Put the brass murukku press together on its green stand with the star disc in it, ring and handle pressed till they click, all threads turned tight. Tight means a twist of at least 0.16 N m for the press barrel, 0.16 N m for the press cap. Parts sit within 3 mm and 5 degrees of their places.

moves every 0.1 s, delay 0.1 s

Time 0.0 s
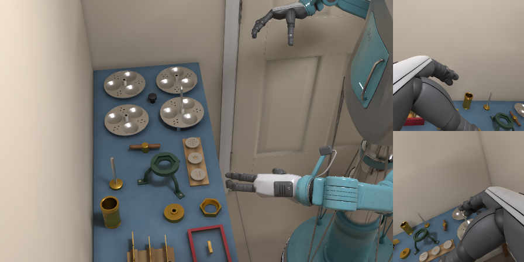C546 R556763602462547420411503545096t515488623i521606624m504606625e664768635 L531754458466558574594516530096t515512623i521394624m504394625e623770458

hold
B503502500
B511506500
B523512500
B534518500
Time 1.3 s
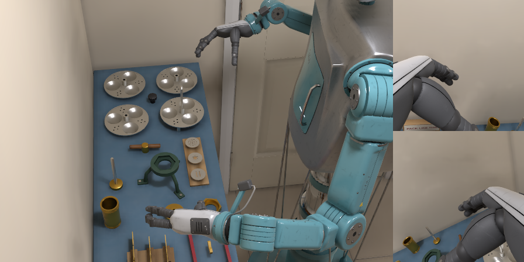C546 R510763577462547420411504545096t515488623i521606624m504606625e621768611 L484754433467558575594516530096t515512623i521394624m504394625e579770435

B530516500
B519510500
B508504500
hold
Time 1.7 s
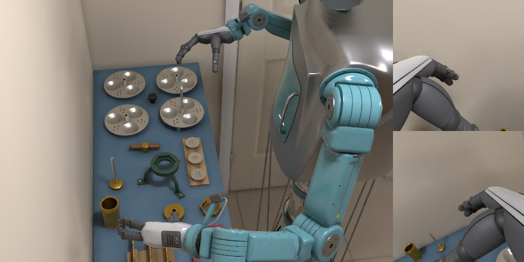C546 R498763571462547420411504545096t515488623i521606624m504606625e607768604 L472754427467558575594516530096t515512623i521394624m504394625e565770427

hold
hold
hold
hold
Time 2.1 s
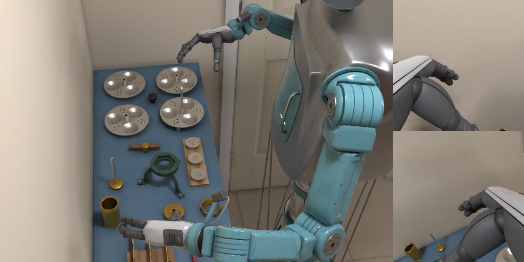C546 R499763571462547420411503545096t515488623i521606624m504606625e607768604 L473754428467558574594516530096t515512623i521394624m504394625e565770427

hold
hold
R500502500 L500502500
R499507500e500505503 L499507500e506504493
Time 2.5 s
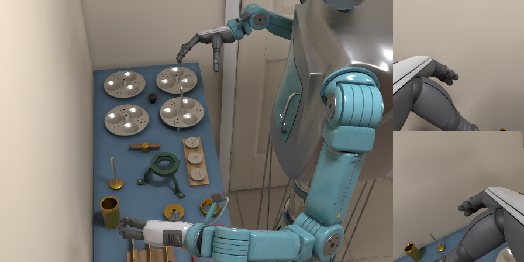C546 R499763571462547420411503545096t515488623i521606624m504606625e607768604 L473754428467558574594516530096t515512623i521394624m504394625e565770427

R500514500e500513505 L500514500e509511488
R500521500e500519505 L500521500e510517487
R500527500e502519505 L500526500e510519490
R499528500e502517508 L500528500e509519492
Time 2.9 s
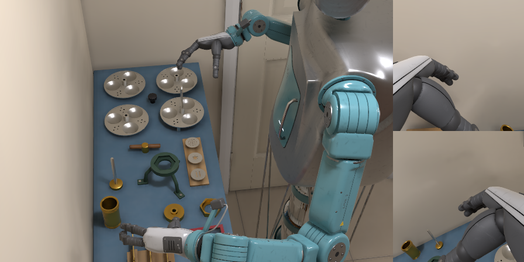C546 R499770571462547420411503545096t515488623i521606624m504606625e607773605 L473761427467558574594516530096t515512623i521394624m504394625e568774424

R499525500e501517508 L500524500e506519493
R499524500500500499500e499519504 L500521500e504518493
R499524500e499520501 L500521500e505518493
R499523500500500499500e499520500 L500522500e504518493
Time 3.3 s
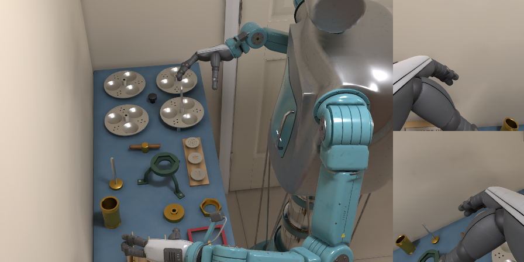C546 R499782571462547420411504545096t515488623i521606624m504606625e608780608 L473771428467558575594516530096t515512623i521394624m504394625e571782420

R499524500500500499500e499520500 L500521500e504517493
R499523500500500499500e499520500 L500519500e505516492
R499517500e498520501 L500515500e504514490
R500508500e497514501 Le503508490
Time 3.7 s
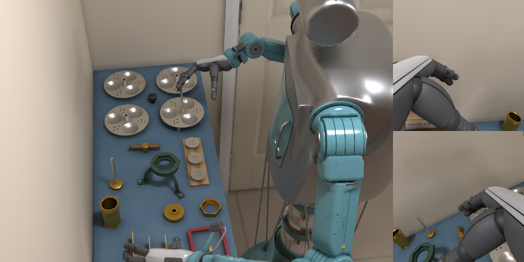C546 R498791571463547420411505545096t515488623i521606624m504606625e608789608 L473780428467558574594516530096t515512623i521394624m504394625e573789417

hold
hold
hold
hold
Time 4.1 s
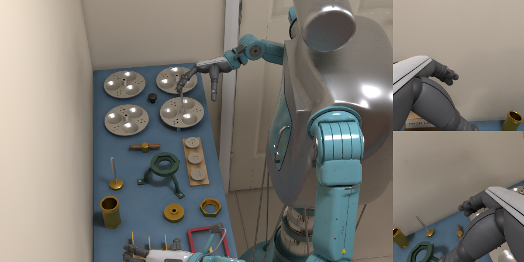C546 R498792571463547420411505545096t515488623i521606624m504606625e607792608 L473780428467558574594516530096t515512623i521394624m504394625e574791415

L500501500
R497501502503500500500 L502502503499501501500t500496501i500504501m500504500
R489501506510499501500 L506506511495502502500t500490501i500510501m500510500
R480500510520498502500 L509511520488503503500t500489501i500512501m500512500
R474499512533497502500 L513514529478505504500t500489500i500511500m500512500
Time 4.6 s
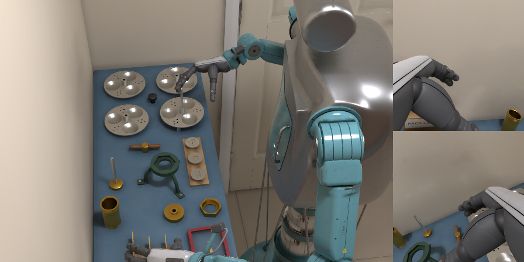C546 R497793572463552423411502545096t515488623i521606624m504606625e604793609 L474782429467559573594518528094t515508624i521399625m504398625e575792416

R471499513541495503500 L515516534471507504500t500491501i500505501m500502500
R470499514544491505500 L515516534467509504500t500499500i500500499m500501500
R468500515543485506500 L515515533465511503500t500495500i500502500m500502500
R464502517539477507500 L514515532465514503500t500482499i500512500m500508500
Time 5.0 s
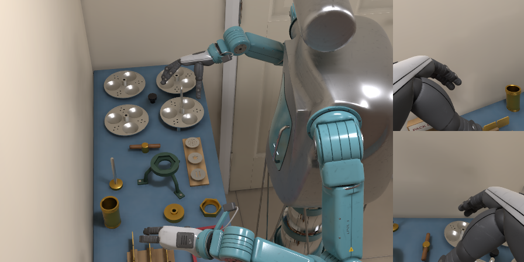C546 R485794579465583458408477531096t515488623i521606624m504606625e584793619 L480789441468581549594532510074t515497625i521409626m504406625e582792417

R460503521534473506500 L513515531468517502500t500500499i500501500m500503500
R457504523529475504500 L514517531471520501500t500504500
R460503522524480502500 L515518532474524501500
R469502517517487501500 L516519533479529501500
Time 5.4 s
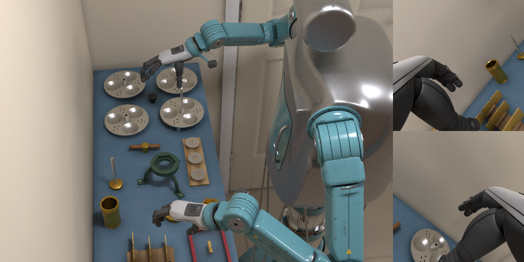C546 R469795589466594493408466483096t515488623i521606624m504606625e566780634 L486796453471595513591531472066t515492624i521412626m504411625e581789413

R480501511510493500500 L517520533486533500500e489486483
R491501504 L517521533492536500500e488485483
L517521533497537499500e486486485
L518522535500537499500
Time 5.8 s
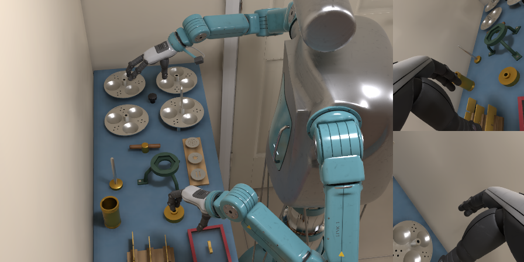C546 R459796595466594506411470466096t515488623i521606624m504606625e558774637 L493804467472596503566521428071t515496625i521410625m504410625e576784406

R500500500 L519523537500536498500
L520525540499533497500
L520525543497529497500
L520525543494524497500
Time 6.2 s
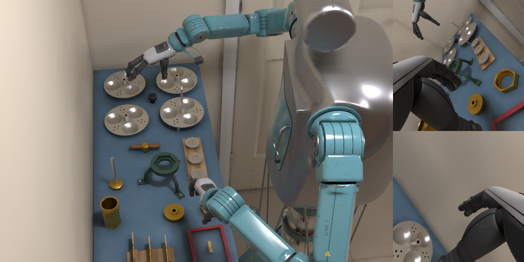C546 R459796595466594505411470466096t515488623i521606624m504606625e558775637 L502814483479597513523518404071t515496625i521410625m504410625e567782405

L518522538493518497500
L513516529495512497500
L509510519497507499500
L504505509498503500500
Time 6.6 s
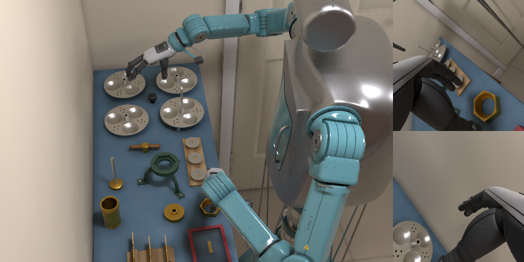C546 R459796595466594505411470466096t515488623i521606624m504606625e558775637 L510824498486599510496509401071t515496625i521410625m504410625e558789416

hold
hold
L497510501499500496500
L495520503497500492500
